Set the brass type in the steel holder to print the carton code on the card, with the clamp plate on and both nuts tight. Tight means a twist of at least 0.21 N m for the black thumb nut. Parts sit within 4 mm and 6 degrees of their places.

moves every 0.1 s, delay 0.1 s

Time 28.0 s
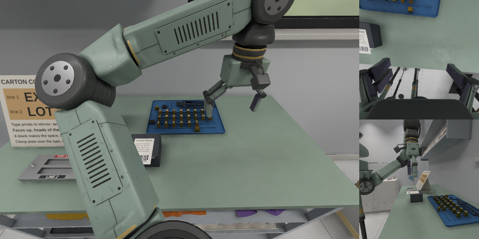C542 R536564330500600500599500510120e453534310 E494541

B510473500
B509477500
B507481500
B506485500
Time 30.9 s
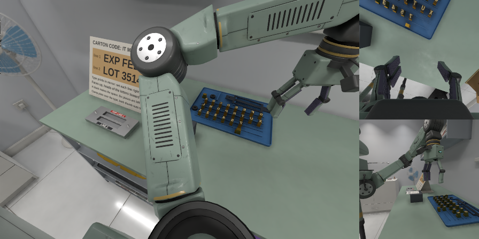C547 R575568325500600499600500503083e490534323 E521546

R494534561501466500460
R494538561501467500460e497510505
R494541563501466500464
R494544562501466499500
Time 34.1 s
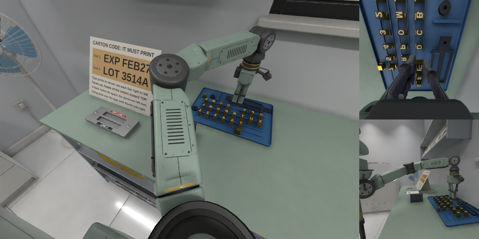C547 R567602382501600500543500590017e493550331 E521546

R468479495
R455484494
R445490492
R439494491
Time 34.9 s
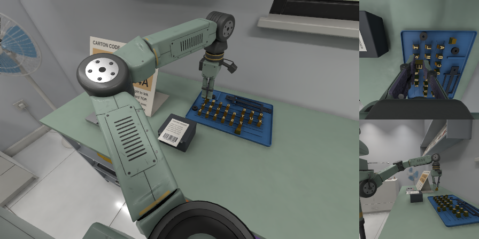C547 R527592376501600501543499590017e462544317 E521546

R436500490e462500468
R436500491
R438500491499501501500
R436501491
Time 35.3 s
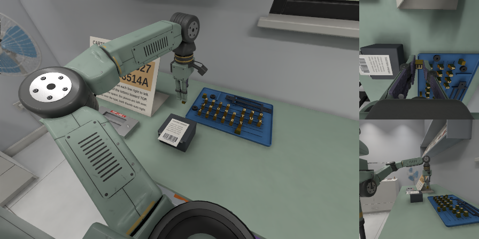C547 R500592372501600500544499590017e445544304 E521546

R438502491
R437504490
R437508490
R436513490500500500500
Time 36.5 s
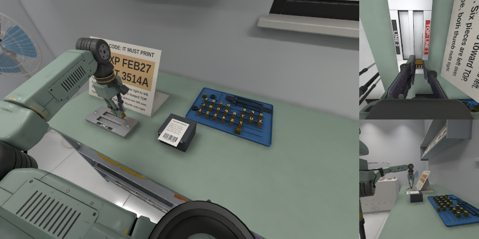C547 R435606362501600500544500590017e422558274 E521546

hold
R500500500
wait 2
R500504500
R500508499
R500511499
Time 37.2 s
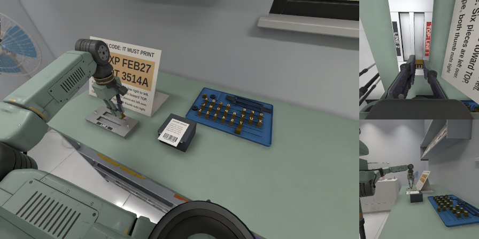C547 R435606362500600500544500590017e422558273 E521546

R501510499
R501508500
R500505500
R499504499
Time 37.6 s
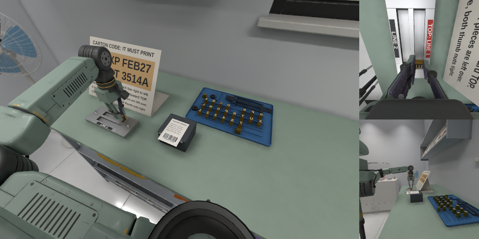C547 R435611362500600500544500590017e421560273 E521546

R499503499
R500503499
R500504499
R500505500
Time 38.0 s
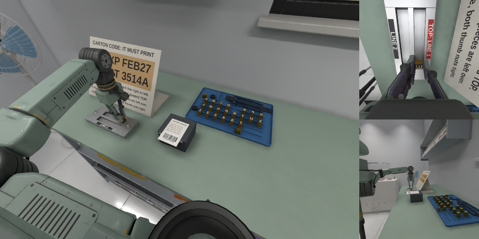C547 R435612362500600500544500590017e421561273 E521546

R500505500
R501503500
R502502501
R502501501
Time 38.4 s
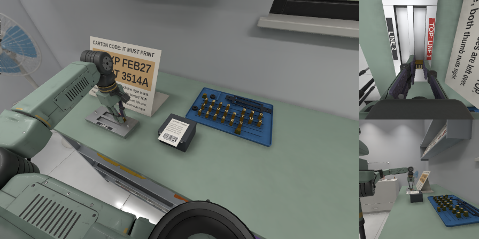C547 R435614362500600500544500590017e421562273 E521546

hold
hold
R501501500500500500510
R501501500500500500506
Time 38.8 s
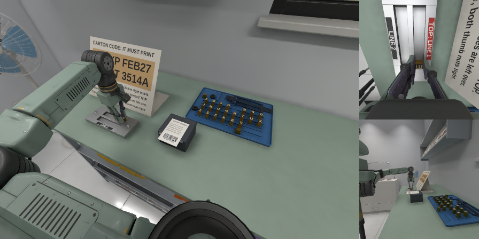C547 R435614362500600500544500590017e421562273 E521546

hold
hold
R500498500
R500496500
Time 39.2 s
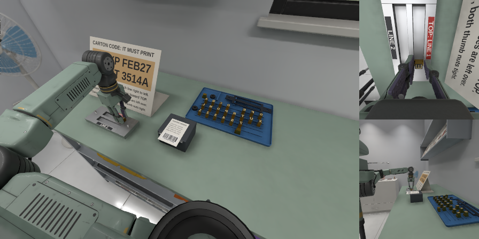C547 R436614362500600500544500590024e421562273 E521546

R500488500
R500477500
R504470500
R512470500
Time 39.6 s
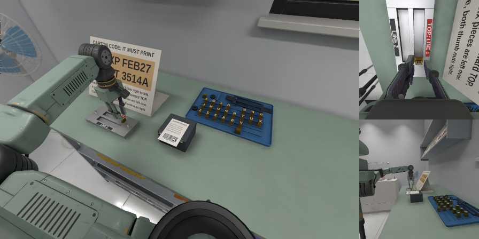C547 R436607362500600500544500590024e422559273 E521546

R525474500
R540478500
R553484499
R561490499e510486514
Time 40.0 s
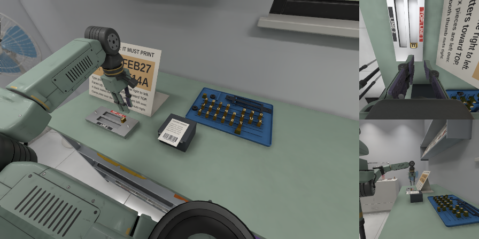C547 R448597362500600500544500590024e424553275 E521546

R565496499e512487517
R567498499
R566500499
R565500498
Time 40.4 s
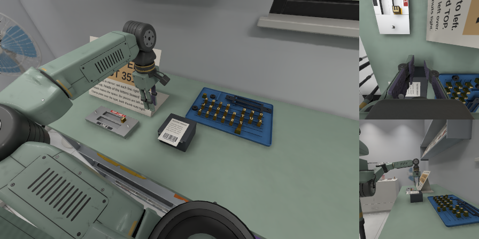C547 R475595361499600500544500590024e429548283 E521546

R565500498
R567500499
R567500499e526501537
R567500499e529506539
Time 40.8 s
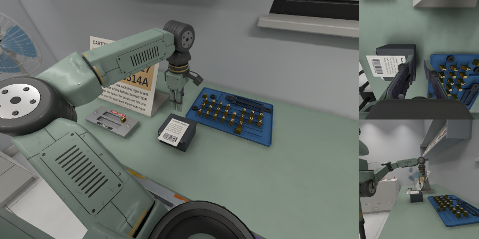C547 R502595360499600500544501590024e438544295 E521546

R566500499e533503537
R566500499
R567501498
R567503498
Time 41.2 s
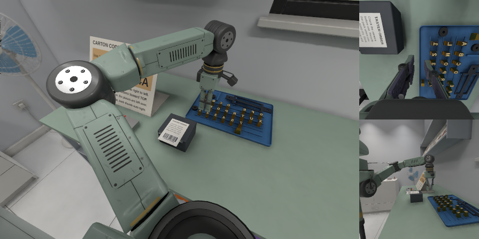C547 R530595360500600499544501590024e452545310 E521546

R565507499e545510532
R566512499501500499500e548517532
R567518499e551516528
R564520499
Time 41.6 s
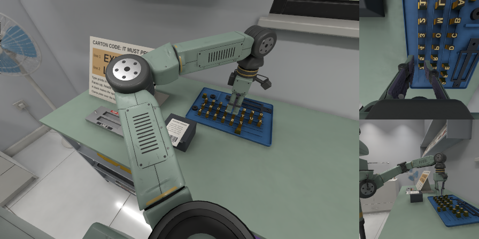C547 R558599359500600500544500590024e472547324 E521546

R562521499
R553521500
R541519499
R529515500
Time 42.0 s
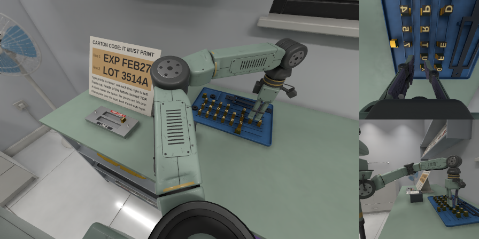C547 R582607358499600500544501590024e494551332 E521546

R517509501
R507505501
hold
hold
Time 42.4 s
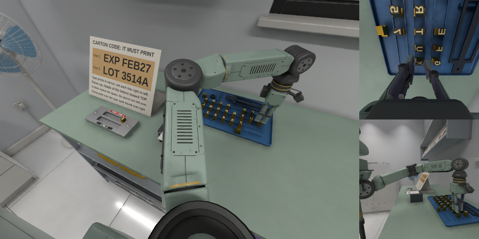C547 R588611358500600500544500590024e502554333 E521546

R499500500500499500500
hold
R500500500500500500500
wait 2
R500504500
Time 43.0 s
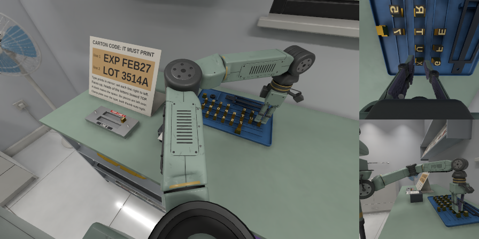C547 R588611358500600500544500590024e501554333 E521546

R500509501
R500511501
R500509500
R500505500
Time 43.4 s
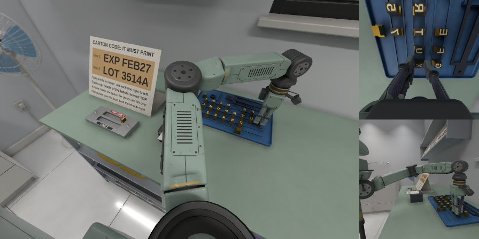C547 R588614358500600500544500590024e501555333 E521546

R500503500500500500490
hold
hold
hold
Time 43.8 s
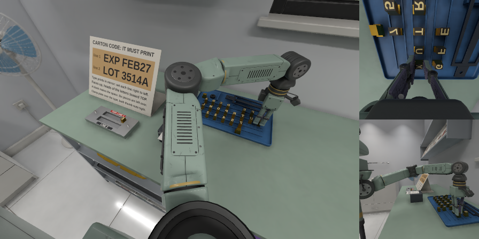C547 R588615358500600500544500590018e501556334 E521546

hold
hold
R500497500500500500494
R500485500
R500472500
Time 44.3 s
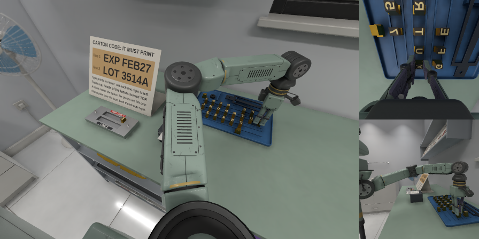C547 R588614358500600500544500590017e501556334 E521546

R500467500
R499468500
R492471500
R482474500
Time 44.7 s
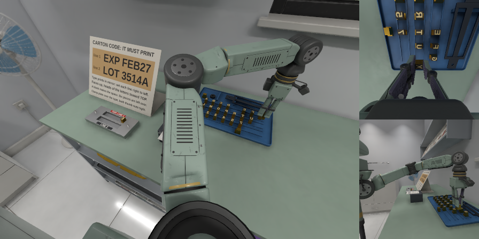C547 R588601358500600500544500590017e502550332 E521546

R466479501
R452483502
R441489502
R435494502
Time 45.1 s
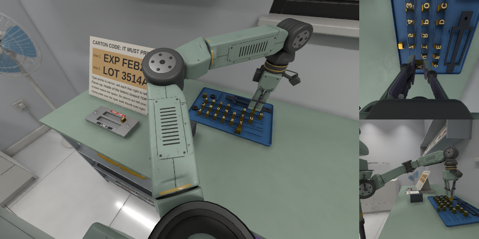C547 R572593359500600501544499590017e491546329 E521546

R433498502
R431500503
R432500502
R430500502
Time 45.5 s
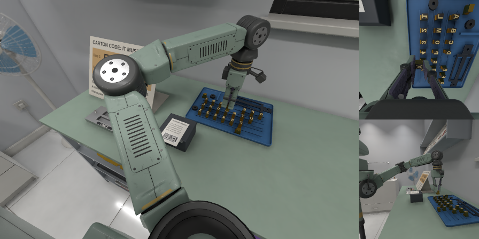C547 R545592360501600501544499590017e467546321 E521546

R431500502
R433501503
R432501503
R432500502
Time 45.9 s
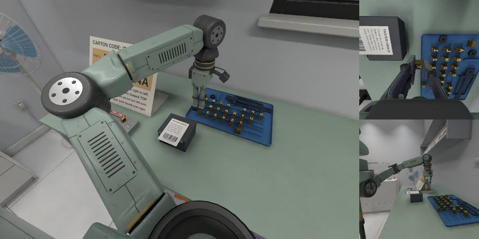C547 R516592361501600500544499590017e447550309 E521546

R433500502
R433500502e474504467
R432502503e478493463
R433504502500501501500e481494465
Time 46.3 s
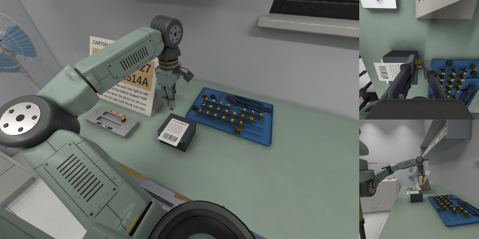C547 R488592362501600500544500590017e434553295 E521546

R433508502
R433512502
R433515503
R433517502
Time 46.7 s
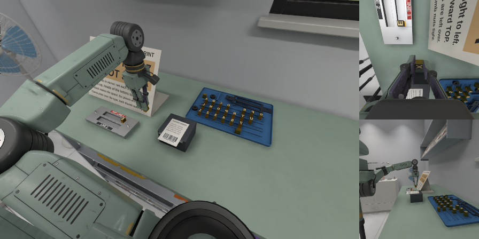C547 R460596363500600500545500589017e426554282 E521546

R440518502
R451517502
R465514501
R476511501
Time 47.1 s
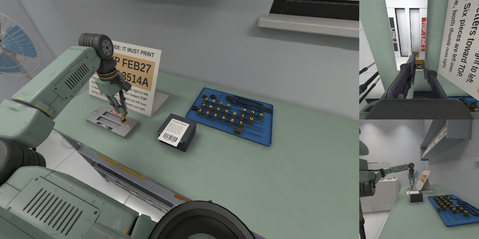C547 R436603363500600500545500589017e422560276 E521546

R488506501
hold
hold
hold
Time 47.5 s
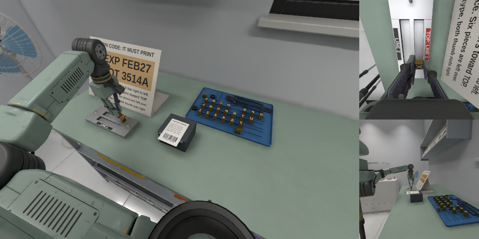C547 R432606364500600500545500589017e422562275 E521546

hold
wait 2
R500504500
R500509499
R500511499
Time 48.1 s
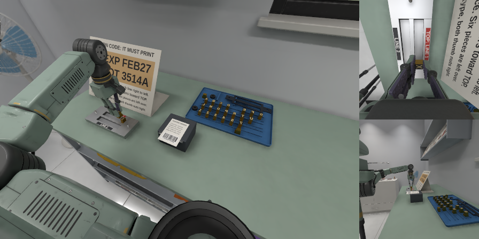C547 R432607364500600500545500589017e422562275 E521546

R500510500
R500508500
R500506500
R500504499
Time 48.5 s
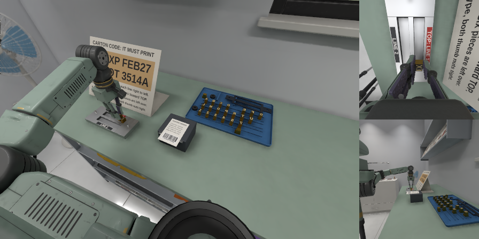C547 R432611363500600500545500590017e421564275 E521546

R500503499
R500503499
R500504499
R500505500
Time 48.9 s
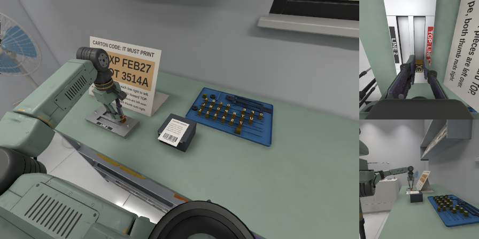C547 R432612363500600500545500589017e421565274 E521546

R500505500
R501503501
R502501501
R502500501
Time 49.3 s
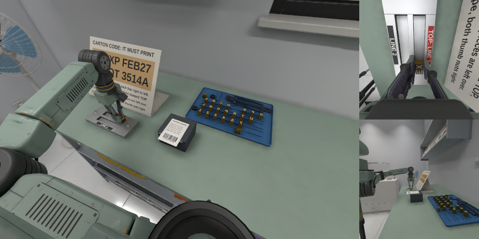C547 R432614363500600500545500590017e421566274 E521546

hold
hold
R501500501500500499510
R501500501500500499506
hold
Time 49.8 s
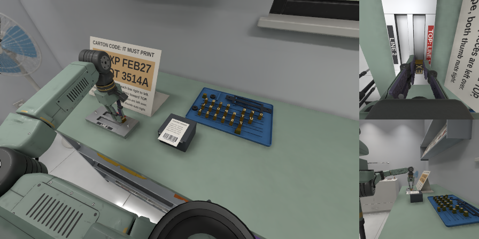C547 R432614363500600500545500589020e421566275 E521546

hold
R500499500
R500497500
R500489500
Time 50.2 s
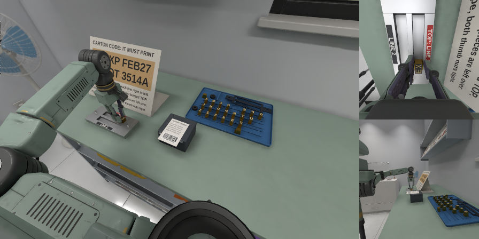C547 R432614364500600500545500589024e421566275 E521546

R500477500
R505469500
R512469501
R524473502
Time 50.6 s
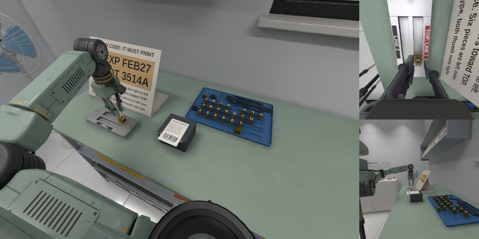C547 R434604364501600500545500589024e422562275 E521546

R538479504
R551484505
R560490506
R563495506500500500500
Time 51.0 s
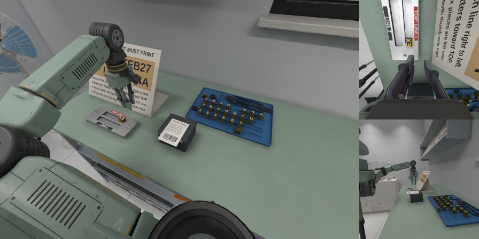C547 R451596365500600500545500589024e425556280 E521546

R565498506
R564500506
R564500507
R565500507
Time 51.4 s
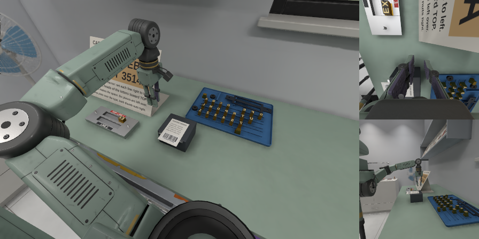C547 R478595368500600500544500590024e431553290 E521546

R563500506
R564501506
R565503506
R565507506
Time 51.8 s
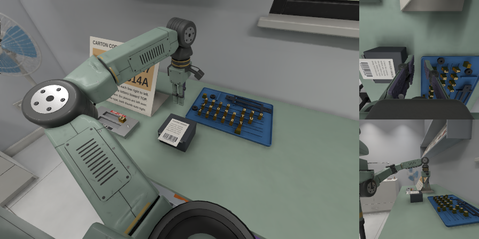C547 R504595370500600500544500590024e442551304 E521546

R563512506500499499500
R563517507
R563520507
R560521506
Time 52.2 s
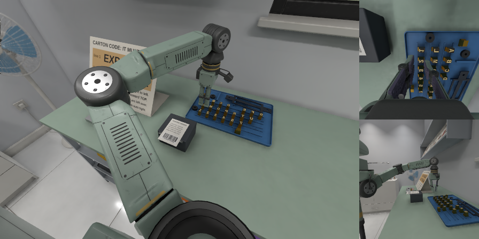C547 R531601373500600499544501590024e457551317 E521546

R552520505
R540518504
R527515503
R516510502
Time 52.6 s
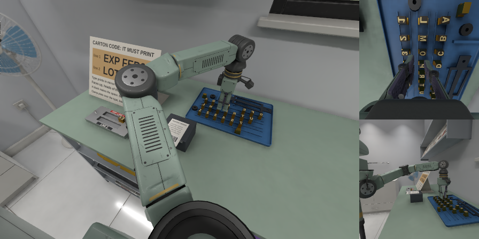C547 R551609375500600499544501590024e473554327 E521546

R507505501
R502501501
R500500500
hold
hold
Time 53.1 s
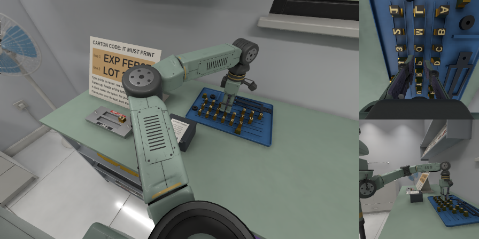C547 R554611375500600500544500590024e477555329 E521546

hold
R500505500
R500510500
R499511501500500501500
R499508501
